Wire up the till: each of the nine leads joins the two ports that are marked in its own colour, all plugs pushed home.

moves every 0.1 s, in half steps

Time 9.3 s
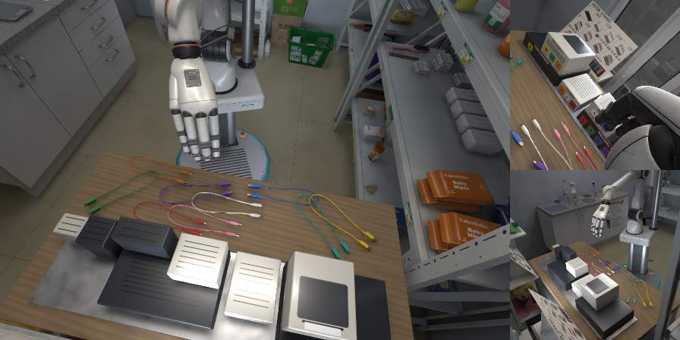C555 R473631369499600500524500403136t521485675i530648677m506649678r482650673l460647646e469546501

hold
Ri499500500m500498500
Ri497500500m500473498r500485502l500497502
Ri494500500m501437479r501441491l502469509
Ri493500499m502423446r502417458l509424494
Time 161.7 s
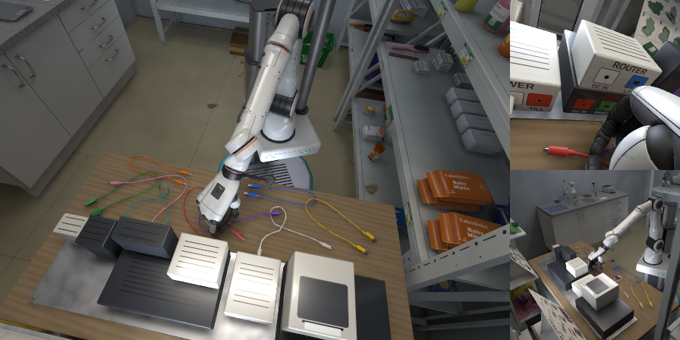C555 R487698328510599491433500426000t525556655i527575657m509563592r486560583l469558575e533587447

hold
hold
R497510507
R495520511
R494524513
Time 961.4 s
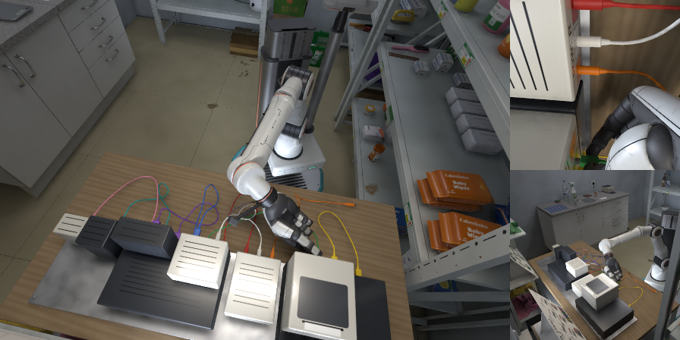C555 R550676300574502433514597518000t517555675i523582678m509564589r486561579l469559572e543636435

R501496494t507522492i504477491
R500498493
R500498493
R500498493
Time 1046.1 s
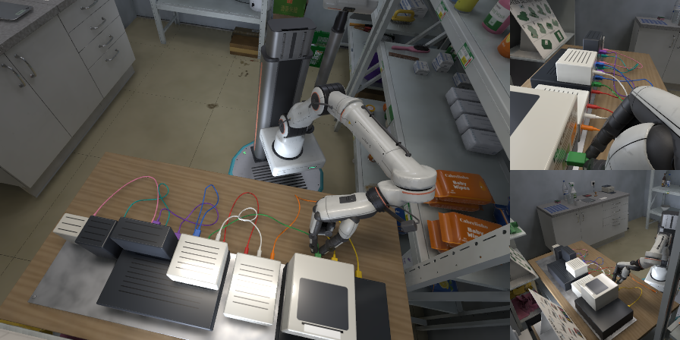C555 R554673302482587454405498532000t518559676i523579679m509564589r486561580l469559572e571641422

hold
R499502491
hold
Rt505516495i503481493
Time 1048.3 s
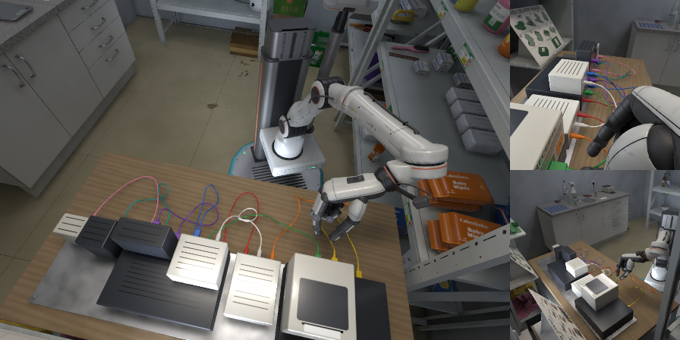C555 R557660311482586453405497532006t521547677i522586678m509562606r486557594l470555585e570638428

R513464542
R510476529
R504490514
hold
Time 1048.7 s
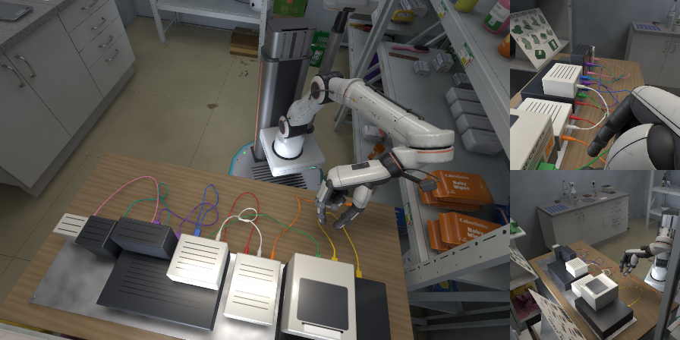C555 R559656316482586453405497532006t521547677i522586678m509562606r486557594l470555585e570636432

hold
hold
hold
Rt500498500i500503501
R499498503t499485502i498518503
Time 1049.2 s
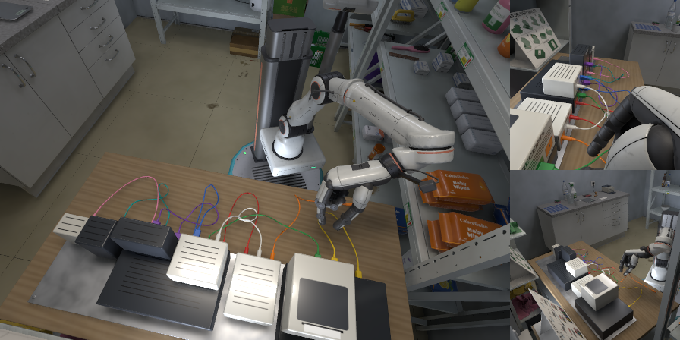C555 R559656316482587454405497532008t521546677i522588679m509562606r486557594l470555585e570636432

Rt499463503i498540502
Rt500448499i499550498
Rt501454496i501542495
hold
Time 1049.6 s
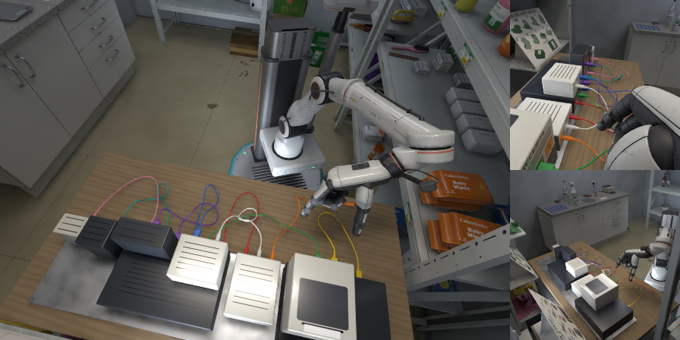C555 R559656316482587454405497532084t521495678i521640679m509562606r486557594l470555585e570636432

hold
Rt500497499
hold
R502500506500496500500t500509501i500495501
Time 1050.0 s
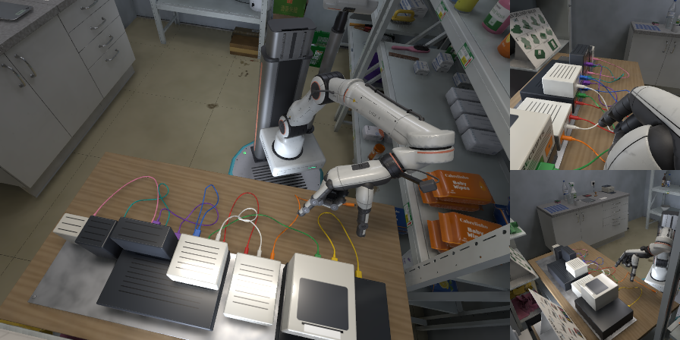C555 R559656316482587454405497532099t521485675i521647677m509562606r486557594l470555585e570636432

R511502512500490500500t500515501i500489501
R519502518500480500500t500515501i500488501
R522504522501472502500t500512500i500491499
R522504522501466502500t500513500i500491499
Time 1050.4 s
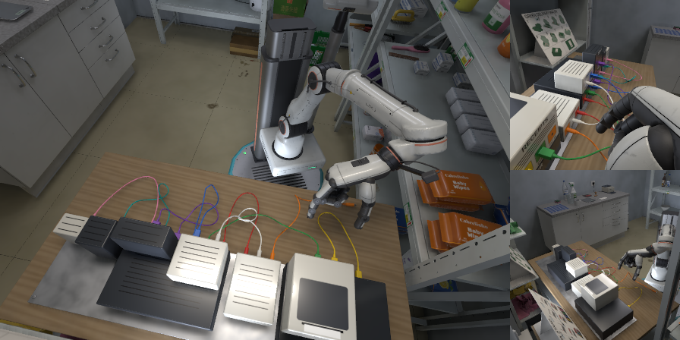C555 R563658319489587452401496516072t522503677i521632678m509562606r486557594l470555585e568633441

R523506520503464501500t500513500i500489500
R523506520503464501500t500513500i500487500
R523506520503464501500t500510498i500487500
R524504522502464499500t500509494i500488494
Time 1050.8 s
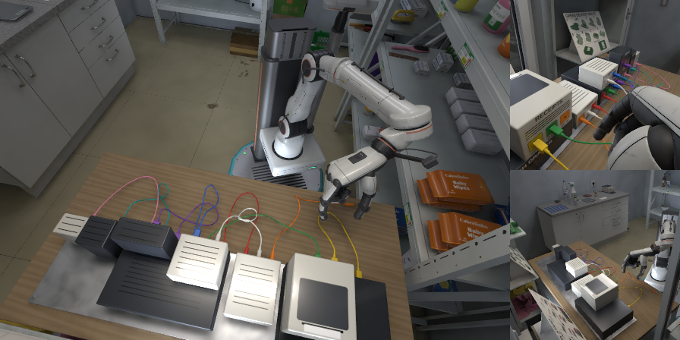C555 R570660323501588453401495489048t522519675i522615678m509562606r486557594l470555585e563629454

R524504522502464499500t500509488i500488486
R521504520503464501500t501508486i502488480
R522506519503464501500t500503492i502490486
R522506519503466501500t501505490i502490493
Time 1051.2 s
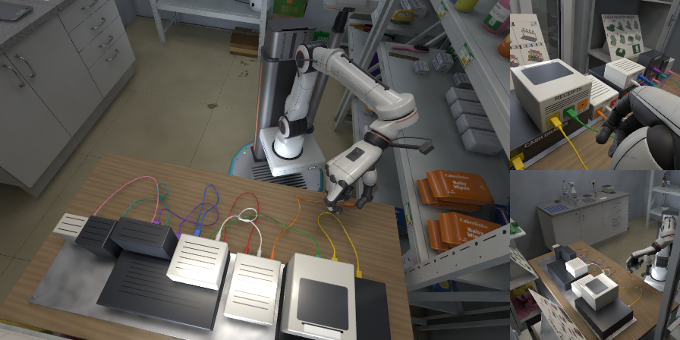C555 R575661327511589456406495466031t522528662i523600658m509562606r486557594l470555585e559628465

R521506520501466502500t502510493i501490499
R521506520500464500500t502512494i501494499
R521508520502464499500t501509498i500495500
R519510521503464501500i500498500
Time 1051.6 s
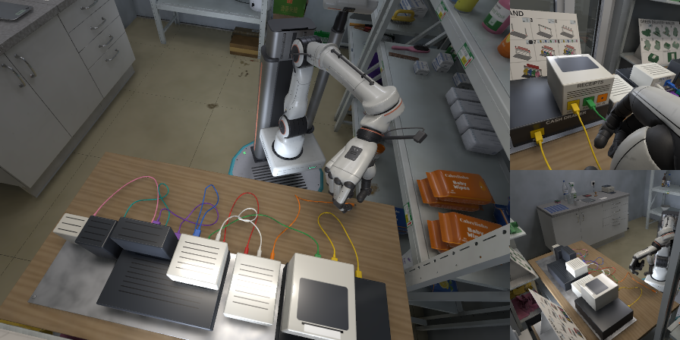C555 R581663331523590463420495440014t524541655i524591657m509562606r486557594l470555585e555629474

R518512519503464501500
R516514520503464501500t500501500
R516516520503464501500t500499500
R513516520503464501500t500500499i501496498m500500499r500500499l500500499
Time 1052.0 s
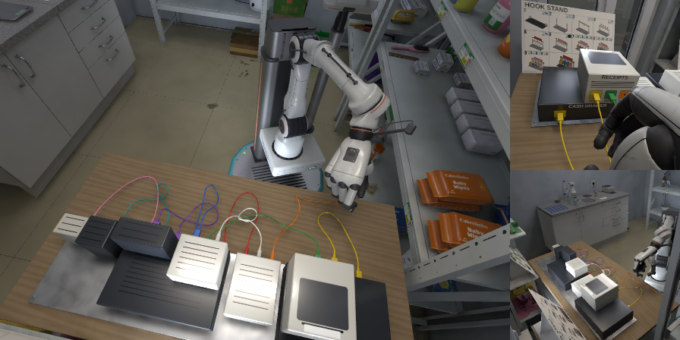C555 R585667336531591472439496421013t524542655i525590657m509562606r486557594l470555585e553629481

R511518519503464501500t500501500i500499500m499500500r499500500l501500500
R507520522503464501500t500503499i500497499m499500499r500500499l500500499
R504522521502464499500t500502501i499501501m499500500r500500501l500500501
R502524518502464499500i500501500
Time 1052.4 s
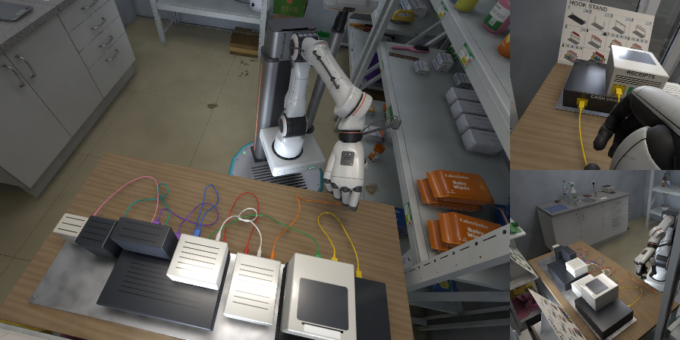C555 R588672341536592483463497407010t524544654i525588656m508562605r486557594l470555585e554630485

R499526517503464501500m500500501
R499526517503464501500
R498526516503464501500
R498536518502472499500
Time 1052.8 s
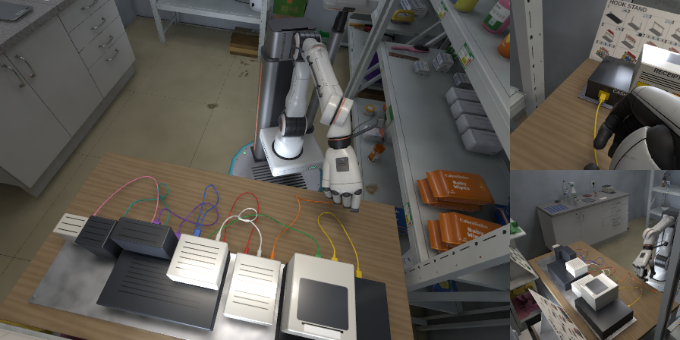C555 R588678345538592494488499401010t524544655i525589656m509561606r486557594l470555585e556630485

R499554527502486499500
R500562529
R502556521
R501546512
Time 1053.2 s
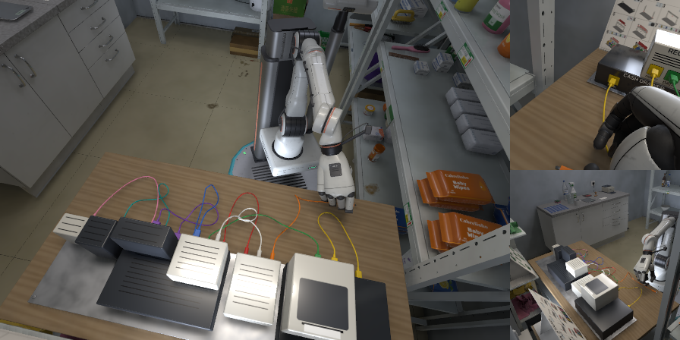C555 R588691350539592496492499400010t524544655i525589656m509561606r486557594l470555585e557631489

R501534509
R499520506
R499508503
hold
hold
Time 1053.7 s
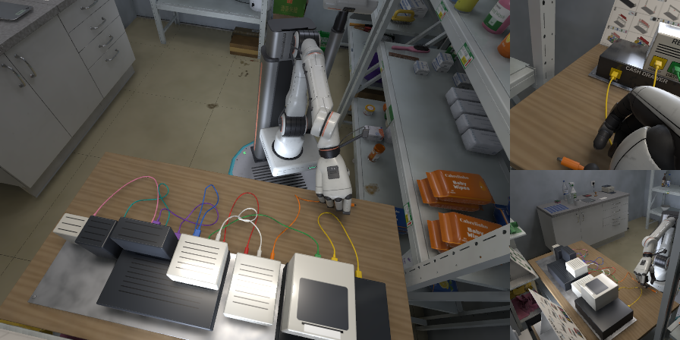C555 R588694351539592496491499400010t524544655i525589656m509561606r486557594l470555585e557631490

hold
R500500500
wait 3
R523506502
R544516504501498497500
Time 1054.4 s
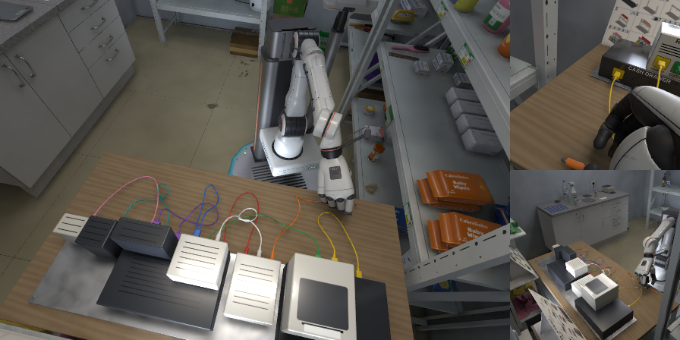C555 R591695351539592496492500400010t524544655i525589656m509561606r486557594l470555585e556631490

R537536504
R517546503
R506536501499500498500
R500516500
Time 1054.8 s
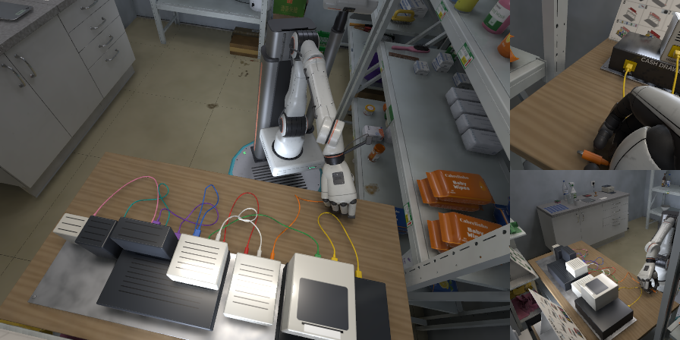C555 R595703352540592497492500400010t524544655i525589656m509561606r486557594l470555585e555631489

R498506501
R500504500
R500502500
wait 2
Rt500505500i500495500
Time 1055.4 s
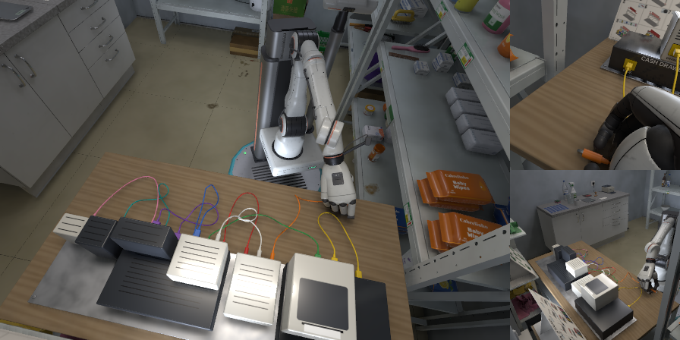C555 R595704352540592496492499400010t524544655i525589656m509561606r486557594l470555585e555631489

hold
Ri500495500
Rt500503500i501495500
Ri501495500
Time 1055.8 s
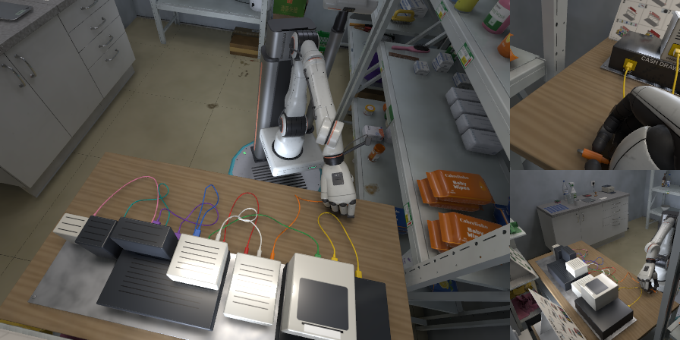C555 R595704352540592496492499400001t525549655i526583657m509561605r486557594l470555585e555631489

Rt500502500i501495500
Rt499503500i500495500
Rt499503500i500495500
Rt500499500i500499500
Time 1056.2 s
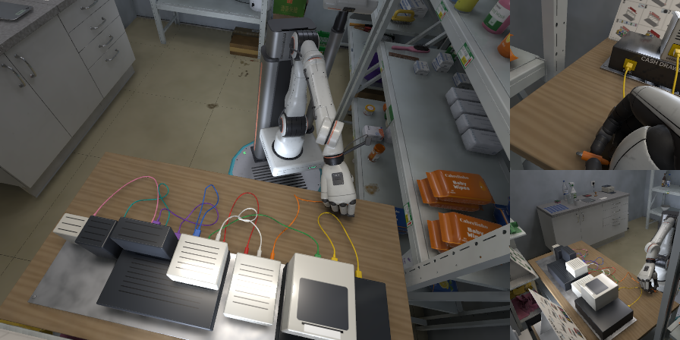C555 R595703352540592496492499400000t524551655i526579658m509561605r486557594l470555585e555631489

Rt501504498i501495497m500501498r500501498l501500498
Rt501510495i502490494m500500495r500500496l501500496
Rt501514493i502486492r500500496
Ri502488493m500500495r500500496l501501496
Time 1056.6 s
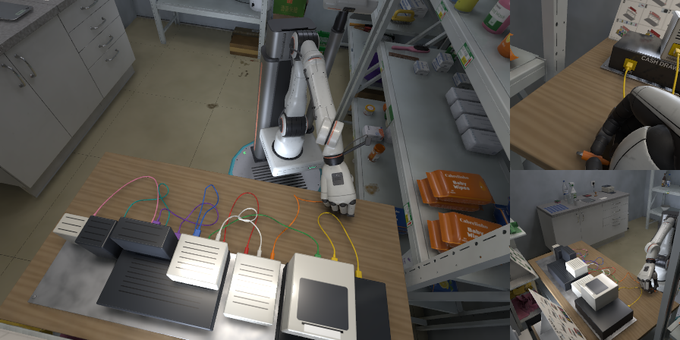C555 R595704352540592496492500400000t525552654i526577656m509562601r486557591l470555582e555631489

Rt501511496i502491496m500500495r500500496l501501496
Rt501506498i501495498r500500496
Rm500500496r500501496l500501497
Rm500500496r500501496l500501497
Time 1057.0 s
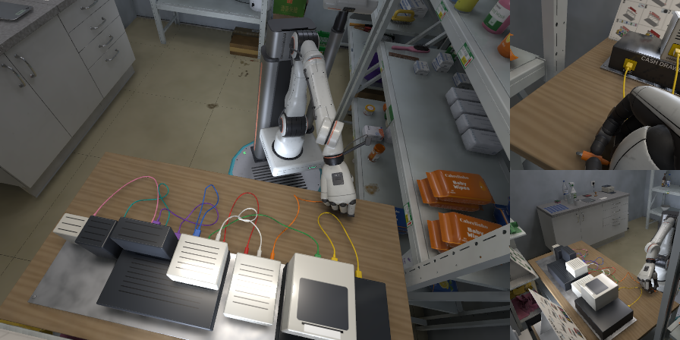C555 R595704352540592496492499400000t525552654i526578656m509562595r486557585l470557577e555631489

R497488499t501509496i502492496m500500496r500501496l500501497
R495466496i502491496m500500496r499501496l500501497
R487444492502506499500t501510495i501490495m500501497l500501497
R479436490502514496500r499502498l500501498
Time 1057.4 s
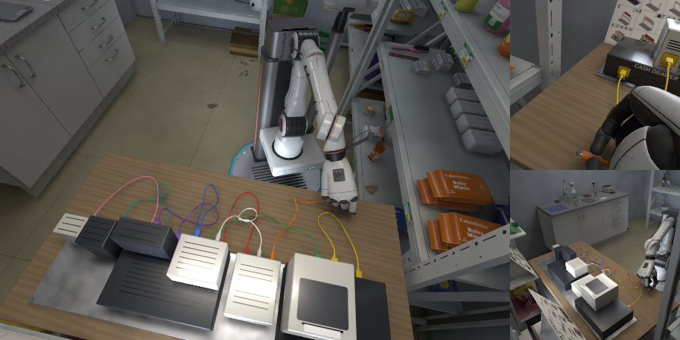C555 R593695351540591496489500401000t525552654i526577657m509562590r486558581l469559573e555631489

R475440488502522496500t501512495i501489495m500502498l500501499
R473448489504530495500t502514493i503487493r500502499
R473456489505534497500t502516492i503485492r500502499
R472460490505536497500t502518491i503484490
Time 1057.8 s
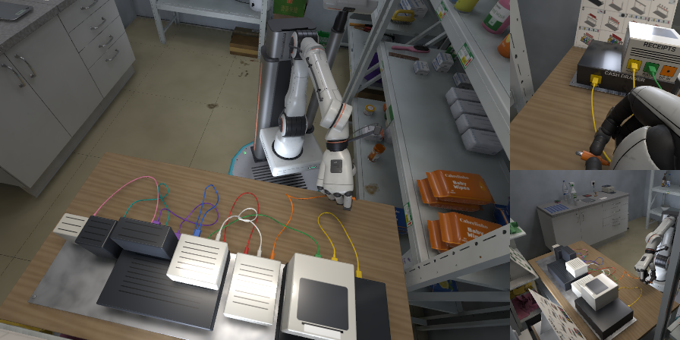C555 R588685348542590489467504406000t525552655i527577657m509564589r486560580l469559572e555632491

R472462490504536495500t502520489i503482488
R471462488504536495500t503522488i503480487
R468462488504536495500
R467464486504536495500
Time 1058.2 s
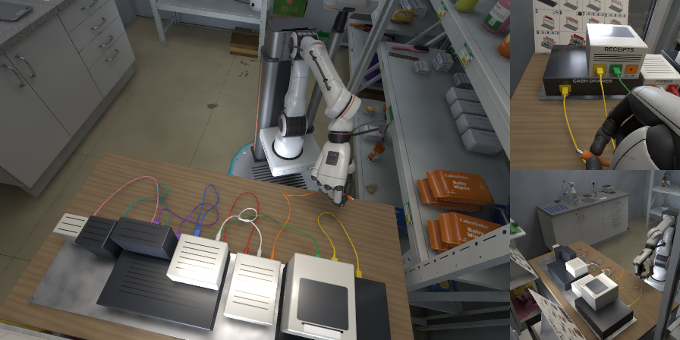C555 R581676345542588479443508418000t525553655i527577657m509564589r486561580l469559572e554631490

R467466483505536497500
R469470482507536496500
R465474480507536496500
R464474478504536495500
